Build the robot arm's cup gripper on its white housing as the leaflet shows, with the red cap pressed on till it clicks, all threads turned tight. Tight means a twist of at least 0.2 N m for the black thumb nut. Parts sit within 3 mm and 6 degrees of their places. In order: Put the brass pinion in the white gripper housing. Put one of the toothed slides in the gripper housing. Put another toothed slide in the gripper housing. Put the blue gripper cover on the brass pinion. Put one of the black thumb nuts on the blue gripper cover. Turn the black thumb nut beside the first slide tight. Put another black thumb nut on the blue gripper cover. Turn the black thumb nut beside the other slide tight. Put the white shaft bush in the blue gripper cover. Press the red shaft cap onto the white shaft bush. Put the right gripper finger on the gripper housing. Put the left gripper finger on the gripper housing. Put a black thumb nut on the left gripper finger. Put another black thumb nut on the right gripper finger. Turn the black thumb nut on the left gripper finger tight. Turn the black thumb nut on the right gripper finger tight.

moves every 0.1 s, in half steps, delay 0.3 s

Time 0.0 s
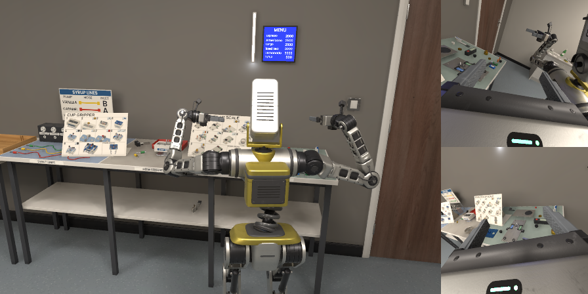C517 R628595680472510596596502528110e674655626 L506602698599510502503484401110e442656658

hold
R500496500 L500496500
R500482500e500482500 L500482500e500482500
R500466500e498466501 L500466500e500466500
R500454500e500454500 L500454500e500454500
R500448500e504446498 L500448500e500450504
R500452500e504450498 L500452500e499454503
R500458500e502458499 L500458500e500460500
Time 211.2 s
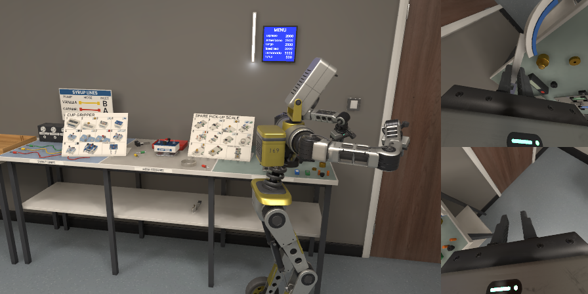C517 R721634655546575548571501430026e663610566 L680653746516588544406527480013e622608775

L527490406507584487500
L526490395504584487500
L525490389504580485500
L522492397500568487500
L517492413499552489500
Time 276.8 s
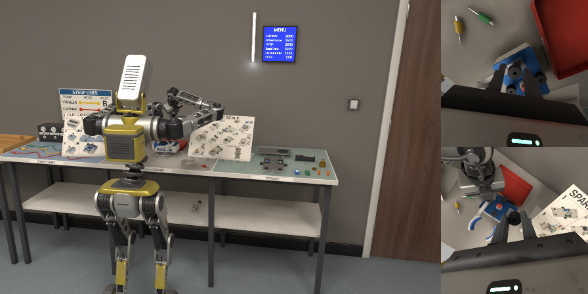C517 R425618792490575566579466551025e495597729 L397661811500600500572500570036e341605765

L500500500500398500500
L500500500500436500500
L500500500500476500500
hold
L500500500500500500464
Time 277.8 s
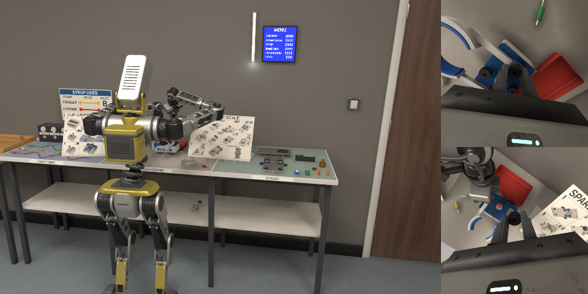C517 R425618792490575566580466551025e495597729 L397661811500600500469500595025e341604765

L500500500500546500500
L500500500500592500500
L500500500500608500500
L500500500500610500500
L500500500500610500500
L500500500500610500500
L500500500500610500500
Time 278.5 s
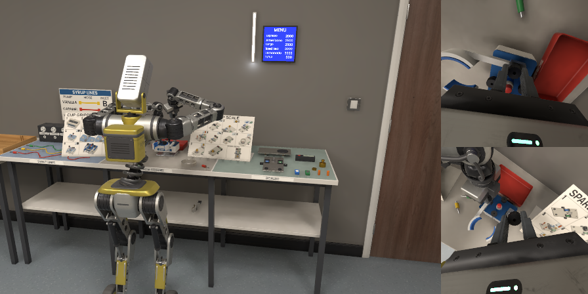C517 R425618792490575566579466551025e495597729 L397661811500600500521500598025e341604765

L499500498501610502500
L499500498501610502500
L498500501498610501500
L498500501498610501500
L498498501501610502500
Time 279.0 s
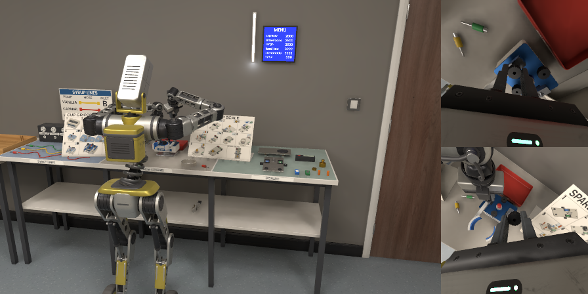C517 R425618792490575566580466551025e495597729 L397661811500600500595500532025e341605765

R500500500 L498500501501610502500
L498500501500610500500
L498500501500610500500
L498498501501610502500
L498498501501610502500
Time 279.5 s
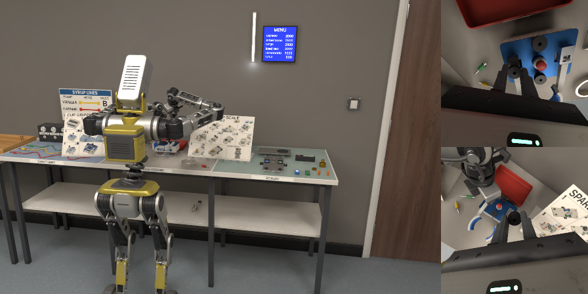C517 R425618792490575566579466551025e495597729 L398661811500600500577500436025e341606765

L498498501501608502500
L498498501501608502500
L498498501501610502500
L498498501498610501500
L498498501498610501500
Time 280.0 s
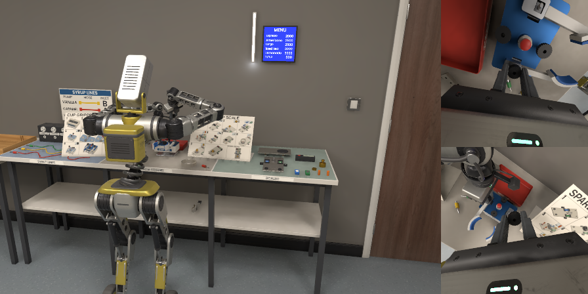C517 R426618792490575566580466551025e495597729 L398661810500600500486500401025e341607765

L498498501501610502500
L498498501501610502500
L498498501500610500500
L498498501500610500500
L498498501500610500500
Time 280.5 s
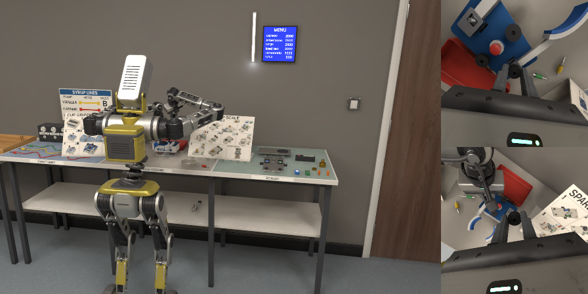C517 R426618792490575566580466551025e495597729 L398661810500600500408500461025e341607765

L498498501501602502511
L498498501501564502500
L502500499500524500500
hold
L502500499500492500500
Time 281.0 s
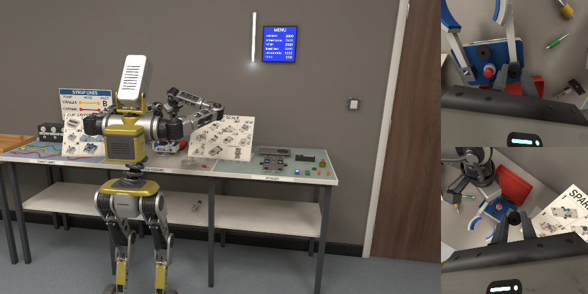C517 R426618792490575566580466551025e495597729 L397661811500600501417499556037e341607766

L500500500500454500500
L500500500500414500500
L500500500500394500500
L500500500500390500500
L500500500500390500500
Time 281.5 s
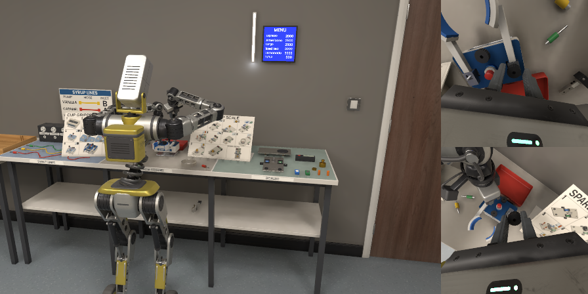C517 R425618792490575566579466551025e495597729 L397661811500600501416499554036e341607766

L500500500500390500500
L500500500502390499500
L500500500502390499500
L500500500500390500500
L500500500500392500500
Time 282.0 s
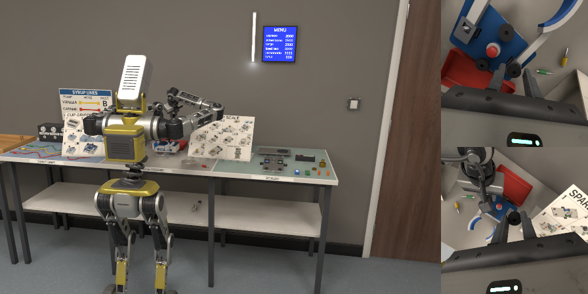C517 R426618792490575566579466551025e495597729 L397661811499600500410499457036e342607765

L500500500500392500500
L500500500502390499500
L500500500502390499500
L500500500500390500500e499490498
L500500500500390500500
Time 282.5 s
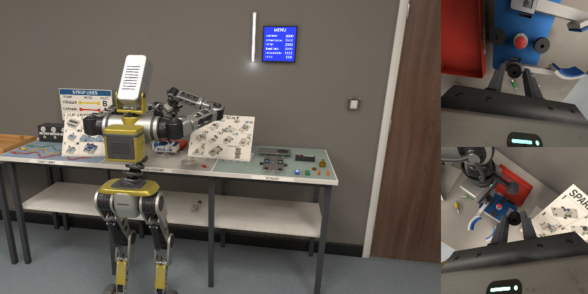C517 R426618792490575566580466551025e495597729 L397661811499600500489500401036e342607765

L500498500500390500500
L499500498500390500500
L500500500500390500500
L500500500500390500500
L500500500500392500500
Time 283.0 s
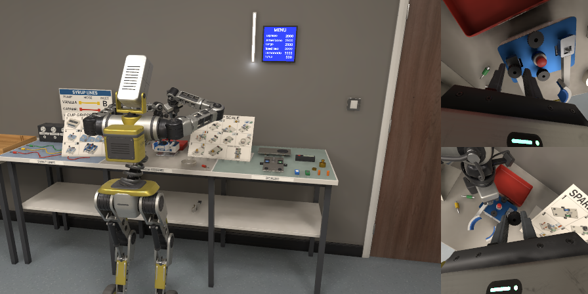C517 R426618792490575566580466551025e495597729 L397661811500600500579500439036e341605765

L500500500502392499500
L500500500503390501500
L500500500500390500500
L500500500500390500500
L500500500500390500500
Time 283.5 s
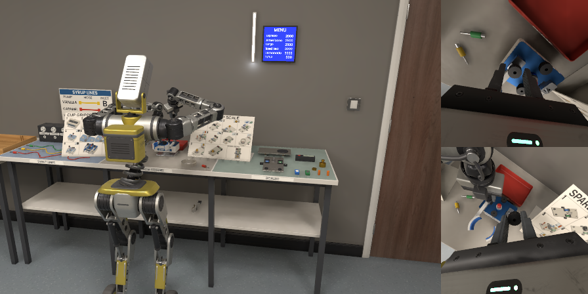C517 R426618792490575566579466551025e495597729 L397661811500600500594500535036e341605765

L500500500500390500500
L500500500500390500500
L500500500500398500500
L500500500500436500500
hold
